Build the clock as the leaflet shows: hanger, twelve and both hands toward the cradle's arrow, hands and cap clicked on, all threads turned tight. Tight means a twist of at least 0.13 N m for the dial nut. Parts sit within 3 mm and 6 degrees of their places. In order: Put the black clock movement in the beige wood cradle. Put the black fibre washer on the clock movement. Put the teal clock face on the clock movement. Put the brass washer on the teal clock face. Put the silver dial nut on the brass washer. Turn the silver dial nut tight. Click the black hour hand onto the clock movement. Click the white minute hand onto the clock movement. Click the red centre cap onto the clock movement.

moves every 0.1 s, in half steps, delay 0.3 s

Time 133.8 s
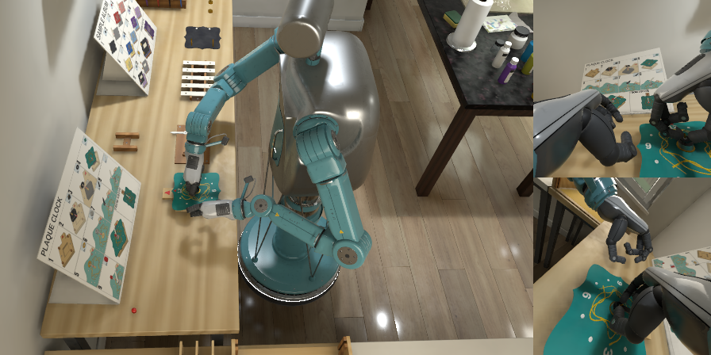C552 R467825485500600499479499402003t518533607i518557608m507545562e490789577 L470818462440571537578541548012t518472607i518434608m506457574e582792420

R500514502
R500516502
R500518502
hold
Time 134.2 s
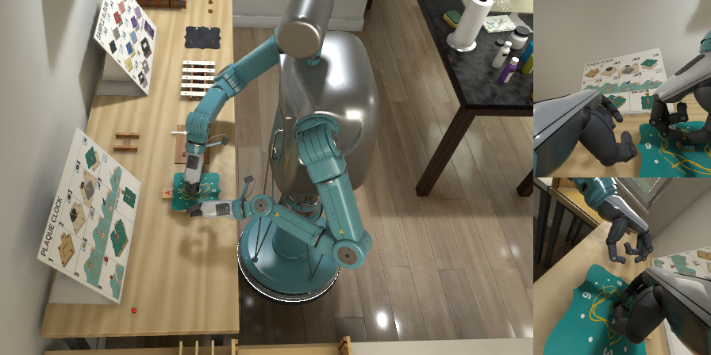C552 R467825485500600499479499402003t518533607i518557608m507545562e490789577 L470818462440571537578541548012t518472607i518434608m506457574e582792420

hold
R500510500t500505498i501495498
R500506500t500500501i500499500
R500502500t500499500i500501500
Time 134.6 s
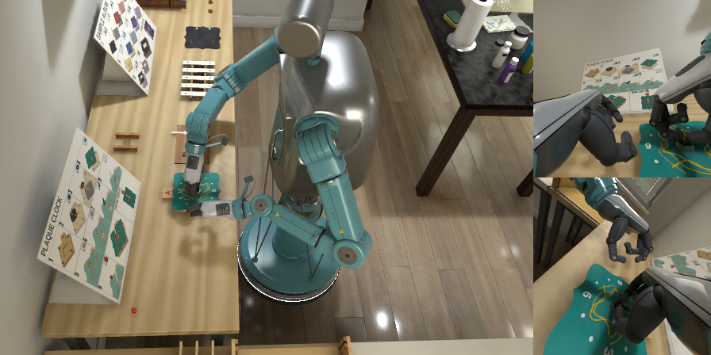C552 R467825485500600499479499402003t518533607i518557608m507545562e491789577 L470818462440571537578541548012t518472607i518434608m506457574e582792420

R500498500t500498500i500502500
Rt500497500i500503500
R500496500t500496500i499505500m500500501
Rt500499500m500499505
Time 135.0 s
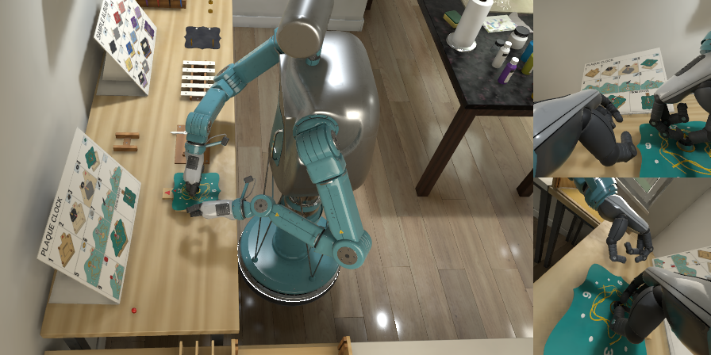C552 R467825485500600500479500402004t518533607i518557608m507545562e490789577 L470818462440571537578541548012t518472607i518434608m506457574e582792420

Rm500498507
Rm500498507
Rm500500506
R500498502t500498500i500503500m500500505
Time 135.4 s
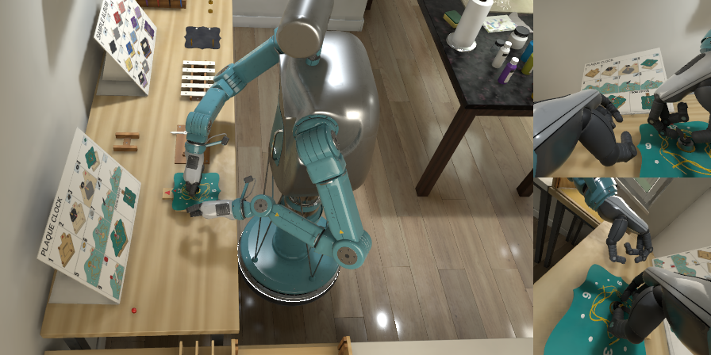C552 R468825486500600500479500402009t518529607i518562608m507545564e490789577 L470818462440571537578541548012t518472607i518434608m506457574e582792419

R498478510t499493500i499508500m500500502
R494460525m500500502
R485470562500502500500
R476494597502504500500
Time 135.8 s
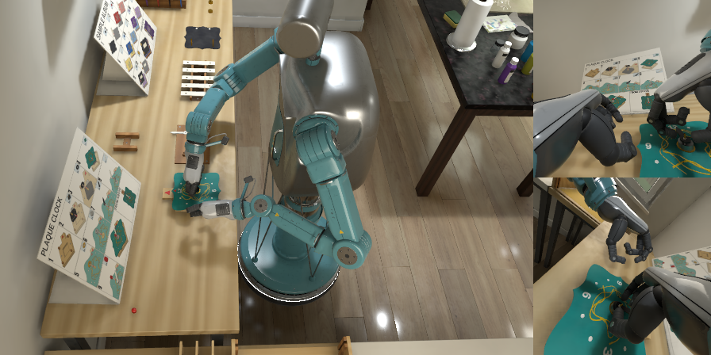C552 R467824486500600500479500402009t518530607i518564608m507544572e490789577 L470818462440571537578541548012t518472607i518434608m506457574e582792419

R472506615502504500500
R474508615500504500500
R474508615
R472506615500504498500
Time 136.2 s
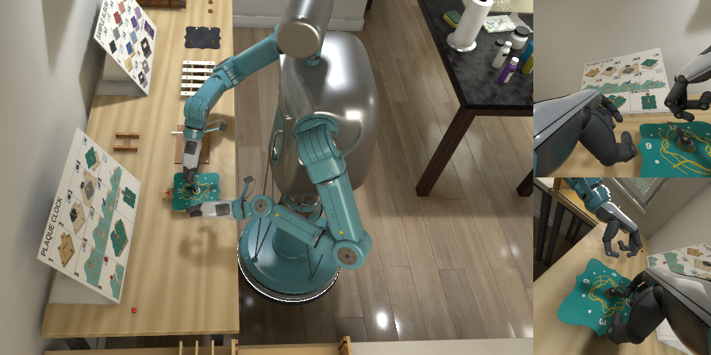C552 R464819498500600500477500403019t517523607i517571608m507543574e489787588 L470818462440571537578541548012t518472607i518434608m506457574e582792419

R472506617
R472506615502504500500
R472508615502504500500
R473510609
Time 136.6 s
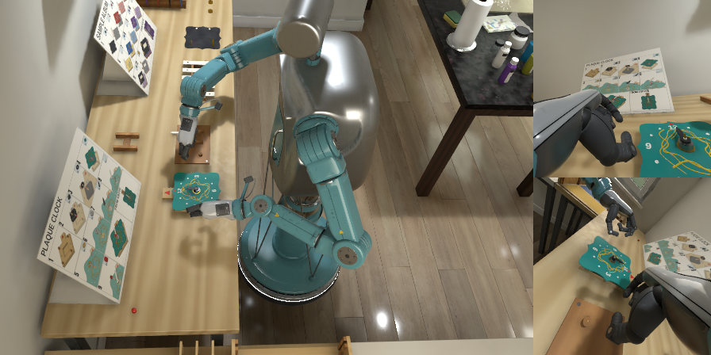C552 R458820523500600500474500403019t517523607i517571608m507543574e495785610 L470818462440571537578541548012t518472607i518434608m506457574e582792419

R482520574500502500500
R492528533
R498520510
hold
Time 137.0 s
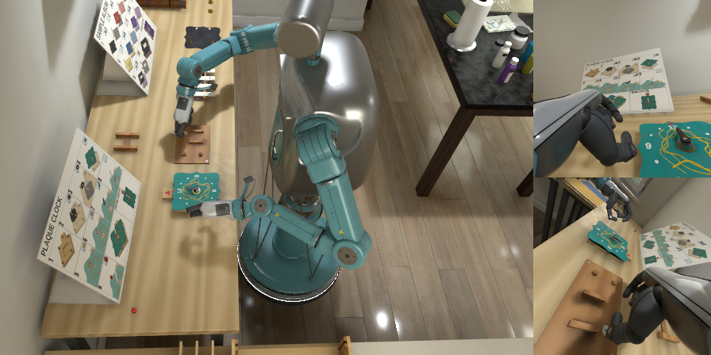C552 R452822548500600500472500404019t517523607i517571608m507544574e502780626 L470818462440571537578541547012t518472607i518434608m506457574e582792419

hold
hold
R500508498t500503500i500497500
R500518498498500500500t500502499i500498499
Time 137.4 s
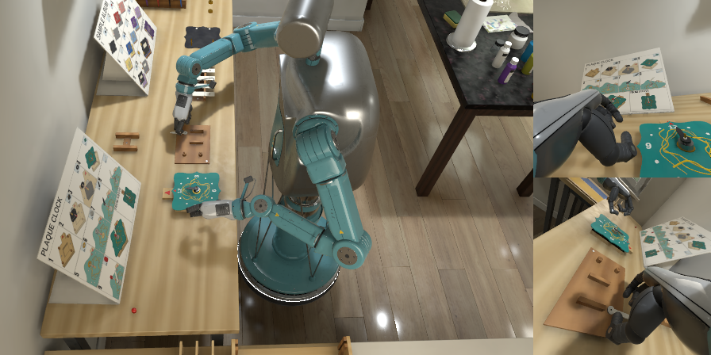C552 R451826552500600500472500404019t517523607i517571608m507544574e504780628 L470818462440571537578541548012t518472607i518434608m506457574e582792419

R500524500t501505498i501496498m500500498
R500524502t500503500i500497500m499500500
R502520500t500501500i500497500
R500514500t500499501i500499501m500500501
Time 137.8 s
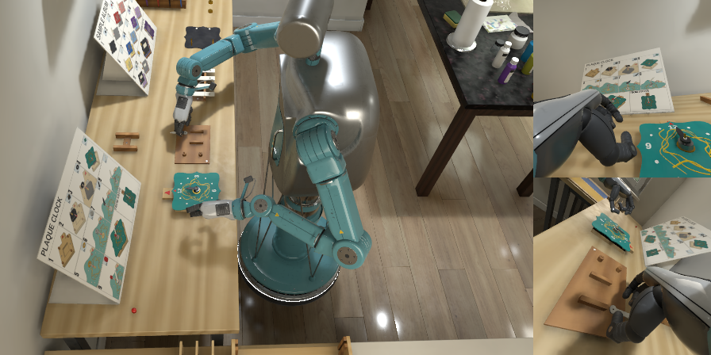C552 R451828552500600499472499404016t517525606i517569607m507544574e505781628 L470818462440571537578541548012t518472607i518434608m506457574e582792420

R500506500t500499500i500499500
Rt501504499i501496499m500500498
Rt500501500i500499500m500500501
R500500500i500501500m500500501
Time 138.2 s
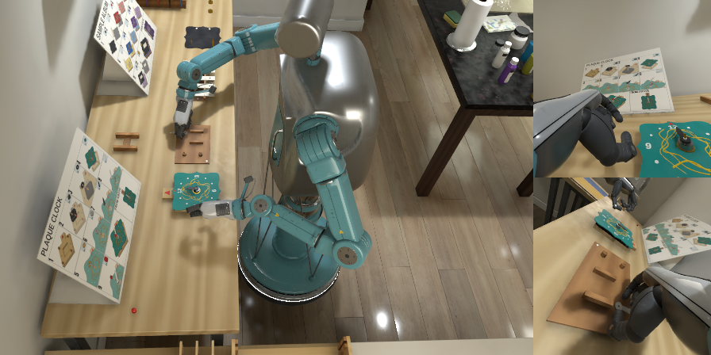C552 R451832552500600499472499404013t517527606i517566607m506543574e506782627 L470818462440571537578541548012t518472607i518434608m506457574e582792420

hold
R500504500498498500500
R500506500
R500506500
R500504500
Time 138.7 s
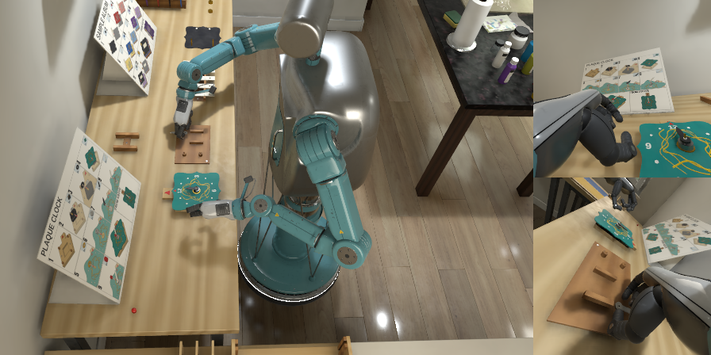C552 R452832552500600499472499404012t517528606i518566607m506543574e506782627 L470818462440571537578541548012t518472607i518434608m506457574e582792420

hold
R500502500
hold
hold
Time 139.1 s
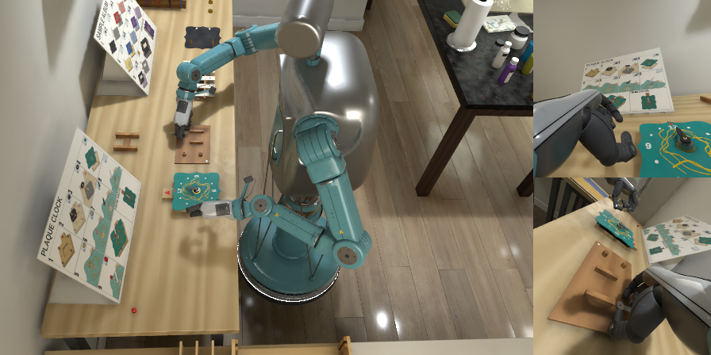C552 R452833552500600499472499404012t517528606i518566607m506543574e506782627 L470818462440571537578541548012t518472607i518434608m506457574e582792420

Rt500505500i500496500
R500502500502500500500
Ri500496500
Ri500496500
Ri500496500
R500502500t500501500i500496500
Rt500502500i500496500
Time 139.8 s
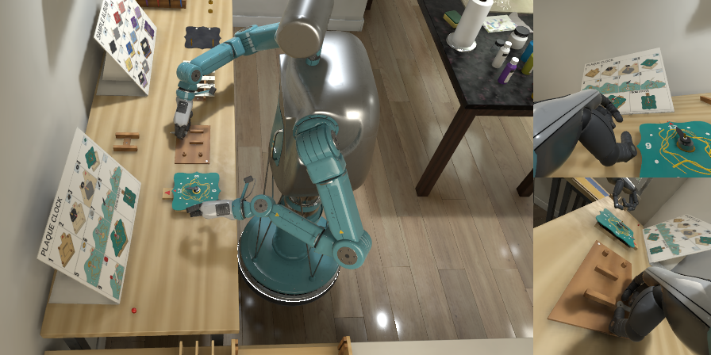C552 R452833552500600499472499404006t517532606i518563607m506543574e506782627 L470818462440571537578541548012t518472607i518434608m506457574e582792420

Rt500503500i500496501
Ri500498501
Rt501502499i501498499m500500499
Rt501502498m500500497
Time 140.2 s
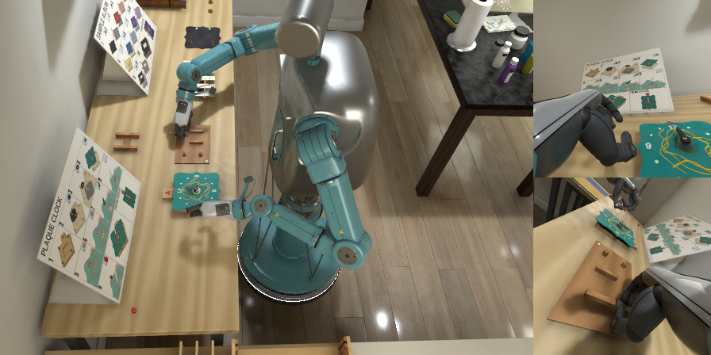C552 R452833552500600499472499404002t517533606i518559607m506543574e506782627 L470818462440571537578541548012t518472607i518434608m506457574e582792420

Rt501504498i501496498
Rm500500497
Rm500500497
R500500500
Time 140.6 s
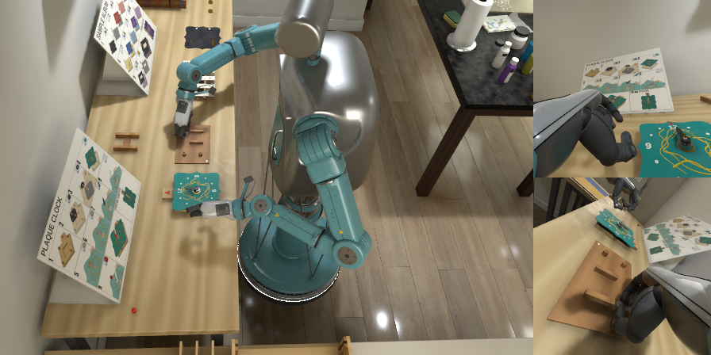C552 R451833552500600499472499404002t518534606i519558607m506543573e506782627 L470818462440571537578541548012t518472607i518434608m506457574e582792420

R500496500
R501480494
R504456483
R511452453
R520468416500498498500t501506498i501495498m500500498
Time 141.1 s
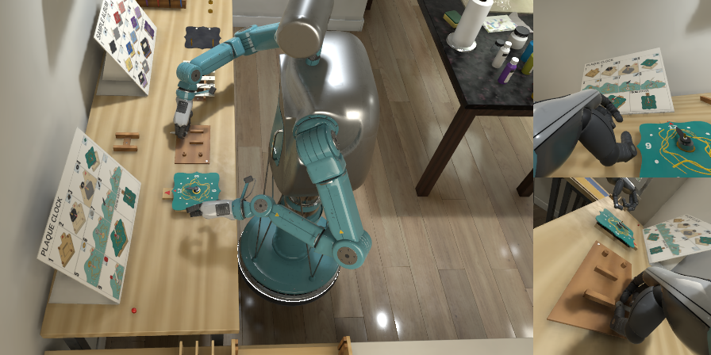C552 R452833552500600499472499404002t517534606i519558608m506543569e506782627 L470818462440571537578541548012t518472607i518434608m506457574e582792420

R524482393
R526486385t501507497i501494497m500501498
R528484385t501507496i501493496m500501498
R530484386500498502500
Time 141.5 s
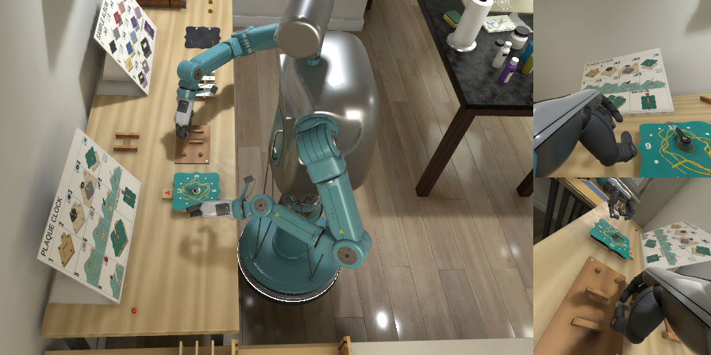C552 R454825542500600500473500404002t518534606i519558608m506543569e501783622 L470818462440571537578541548012t518472607i518434608m506457574e582792420

R528486385t501509495i501491495m500500498
R528486385
R527486387500498500500m500500498
R527486387
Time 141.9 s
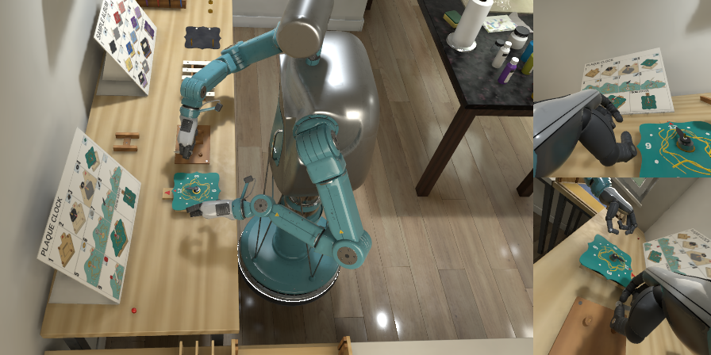C552 R460821517500600500474500403002t518534607i519558608m506544566e494787605 L470818462440571537578541548012t518472607i518434608m506457574e581792420

R522496409
R513514448
R505522481
hold
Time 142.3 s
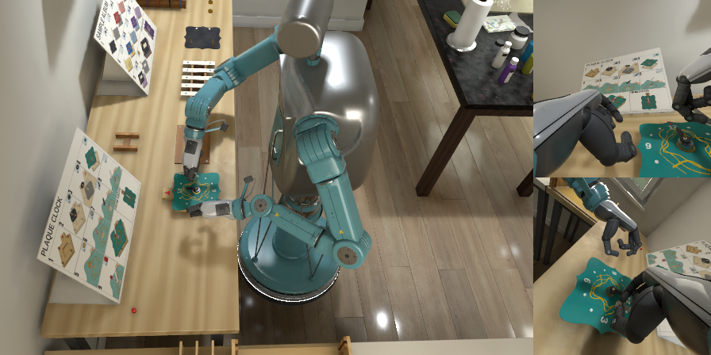C552 R466819493500600500475501403002t518534607i519558608m506544564e490788583 L470818462440571537578541548012t518472607i518434608m506457574e581792420

hold
R500500500
hold
hold
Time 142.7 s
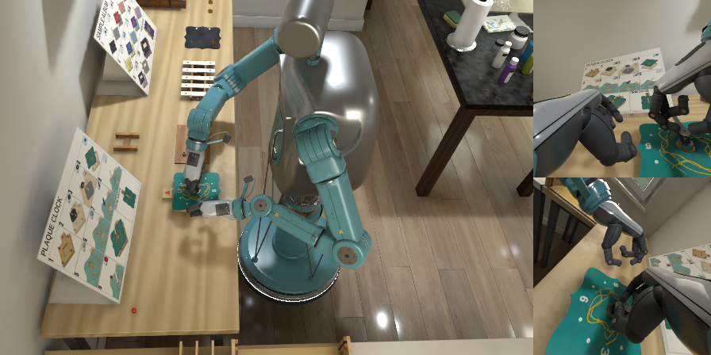C552 R468821486500600500475500403002t518534607i519558608m506544564e490789577 L470818462440571537578541548012t518472607i518434608m506457574e581792420

R498502501
R496502501
R498502501
R500502500
R500504500
R500506500
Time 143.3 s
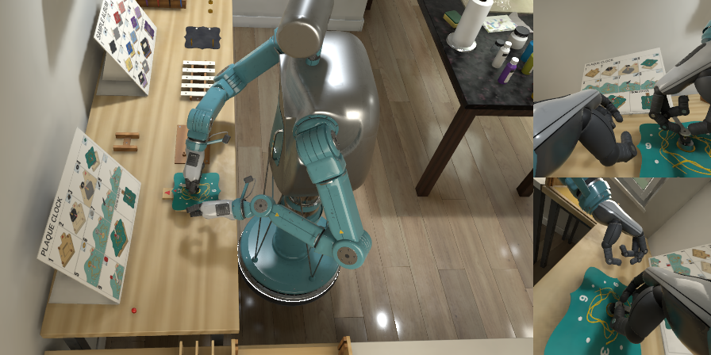C552 R467822486500600500475500403002t518534607i519558608m506544564e491789577 L470818462440571537578541548012t518472607i518434608m506457574e582792420

R500506500
R500506500
R500504500
R500504500
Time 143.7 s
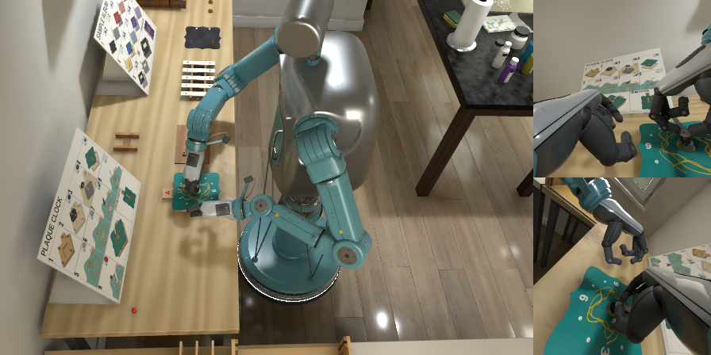C552 R467822486500600500475500403002t518534607i519558608m506544564e491789577 L470818462440571537578541548012t518472607i518434608m506457574e582792420

R500506500
hold
R500504500
hold
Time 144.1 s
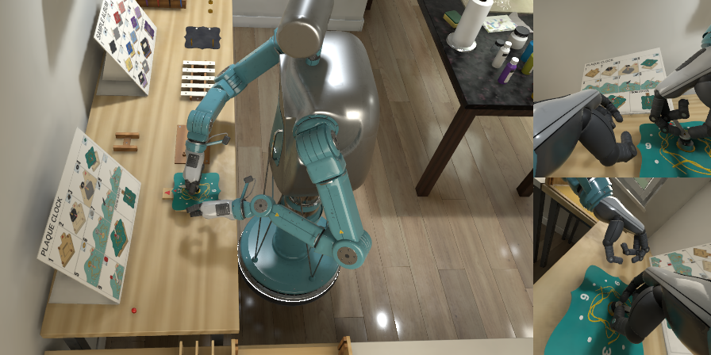C552 R467823486500600500475500403002t518534607i519558608m506544564e491789577 L470818462440571537578541548012t518472607i518434608m506457574e582792420

hold
R500504500
R500506500
R500508500
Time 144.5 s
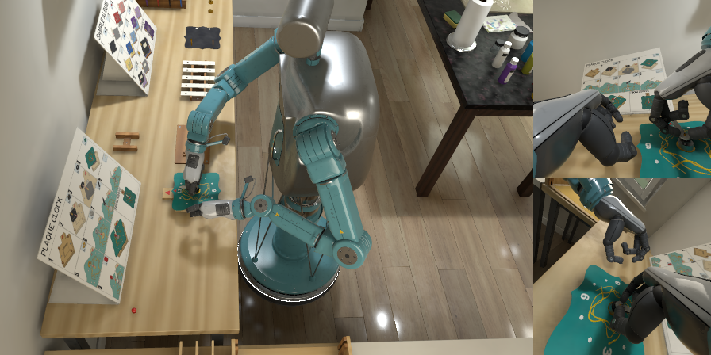C552 R467824486500600500475500403002t518534607i519558608m506544564e491789577 L470818462440571537578541548012t518472607i518434608m506457574e582792420

hold
hold
R500510500
R500512500
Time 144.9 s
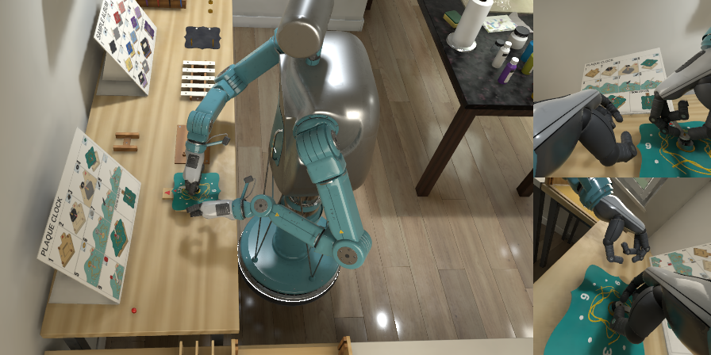C552 R467824486500600500475500403003t518534606i519558608m506544564e491790577 L470818462440571537578541548012t518472607i518434608m506457574e582792420

R500514502
R500516502
R500518500
R500520500
hold
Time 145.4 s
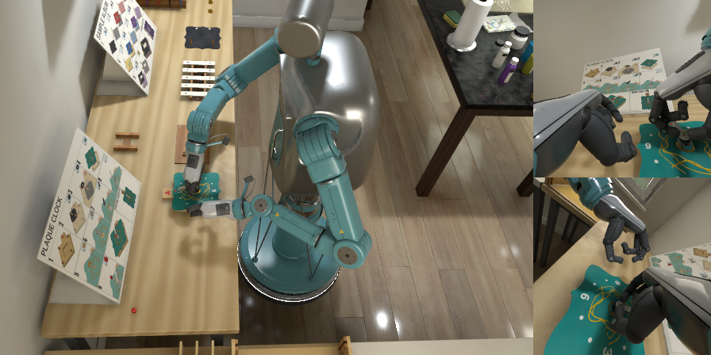C552 R467824486500600499475499403003t518534606i519558607m506544564e491790577 L470818462440571537578541548012t518472607i518434608m506457574e582792420

hold
R500512500t500505498i500495498
R500506500t500501500i500499500
R500502500t500499500i500501500
R500500500t500498500i500502500
R500498500t500497500i500503500
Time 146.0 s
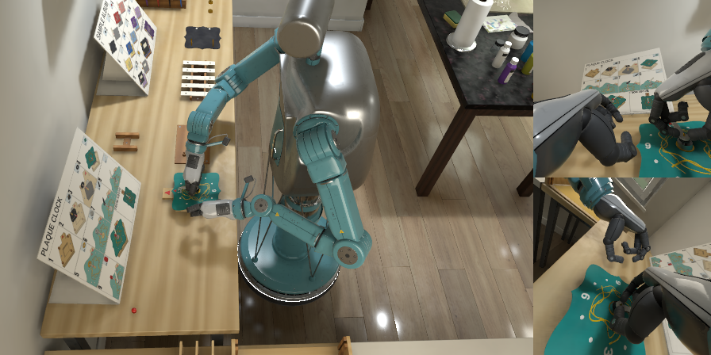C552 R467824486500600499475499403003t518533606i519558607m506544564e491790577 L470818462440571537578541548012t518472607i518434608m506457574e581792420

Rt500497500i500504500m500500501
Rt500499500m500499505
Ri499502500m500500506
Rm500500506
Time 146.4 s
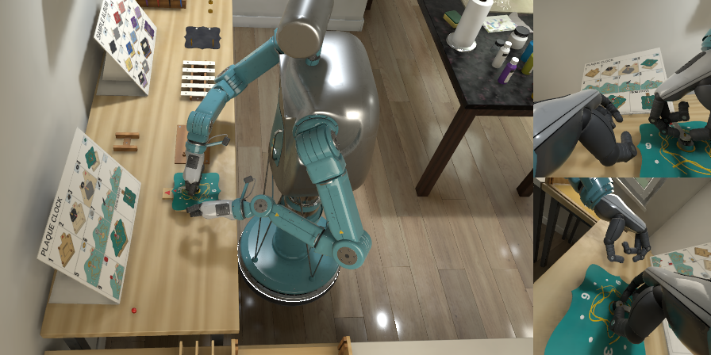C552 R467824486500600500475500403005t518532606i519560607m506544564e491790577 L470818462440571537578541548012t518472607i518434608m506457574e581792419

Rm500500506
R500496502i500501501m500500502 L497500495
R499480506497504497500m500500502 L486502474496500493500
R497464512494512492500m500500502 L473502448491500486500
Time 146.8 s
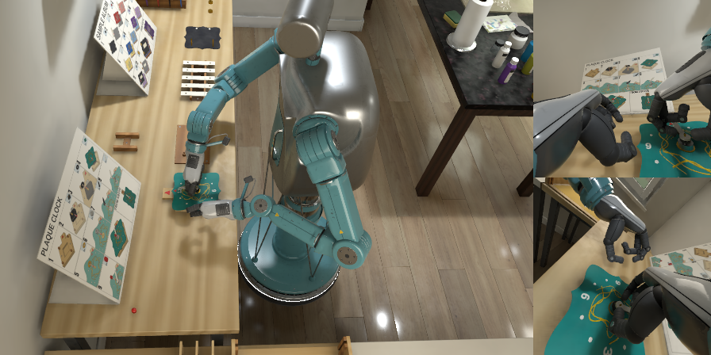C552 R467824486500600500475500403008t518530606i518563607m506544569e491790577 L470818462440571537578541548012t518472607i518434608m506457574e581792419

R496470524490530481500 L460504420489500479500
R495486536484544471500 L452504402485500476500e422426405
R494494542479550468500 L449504397484500473500e417412412
R493494544479552468500 L447504397484500471500e421412429
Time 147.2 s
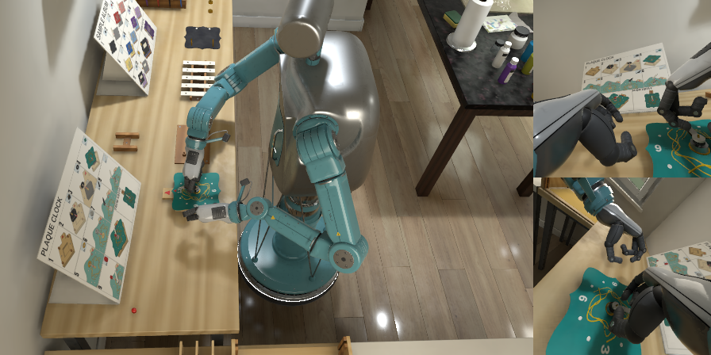C552 R467820487502600498471498404008t518531606i518564608m506544573e491789578 L467818456444575535580538546012t518472607i518434608m506457574e577789413

R495494544479552468500 L447504397484500471500e426418447
R497496545477552468500 L447504395484498473500e433430463
R499496547471552474500 L447504395483498475500e441452479
R501496548467552482500 L449504395481500475500e448480494
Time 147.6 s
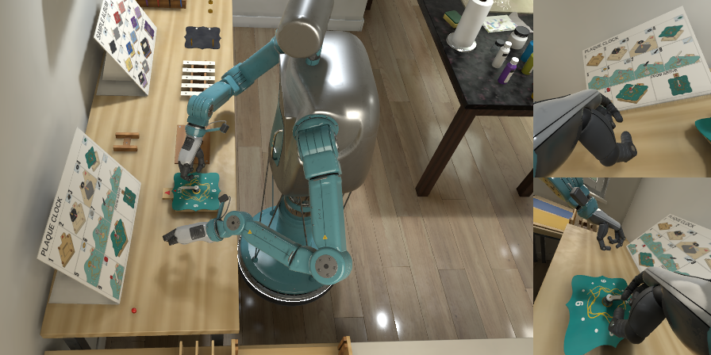C552 R467817495521596480439496421008t518531606i518564608m506544574e498795587 L457820434460588526587527542012t518472607i518434608m506457574e560772395

R501496546464550485500 L449504397482500473500
R502498544464550487500 L447506397482498473500
R502498544464552487500 L447506398483500475500
R503502540466550488500 L451508406483500477500
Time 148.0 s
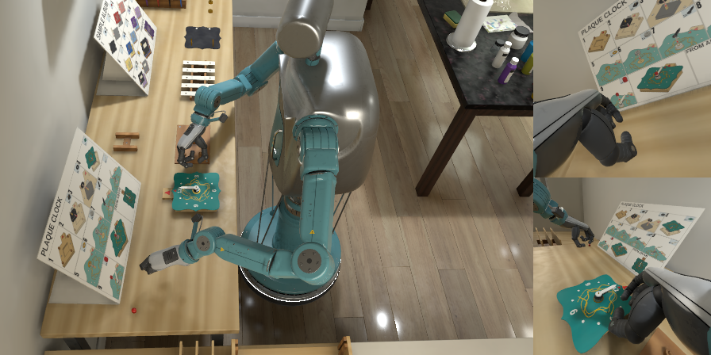C552 R466815504525584451413497451008t518531606i518564608m506544574e512803596 L447821411478596515590515540012t518472607i518434608m506457574e547762390

R504514526478534490500 L466518438487500485500
R503524513491516496500 L484528473494500492500
R499518504 L496522493
R500508500
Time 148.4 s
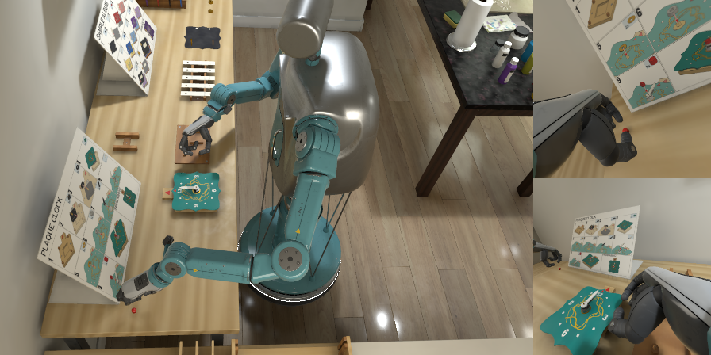C552 R466814512509565424401499487008t518531606i518564608m506544574e534809600 L436823388496600503592502540012t518472607i518434608m506457574e533766394

hold
hold
R500500500 L498512500
L498522500498500501500
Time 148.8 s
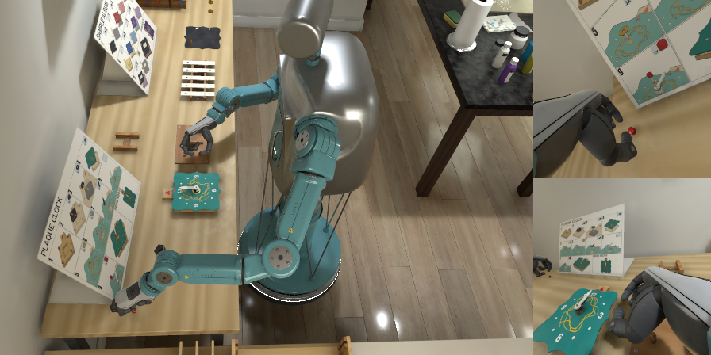C552 R466817513504562421400500495008t518531606i518564608m506544574e540810600 L435827385500600500592500540012t518472607i518434608m506457574e529769396

L498526500
L500524500
L500520500
L500514500
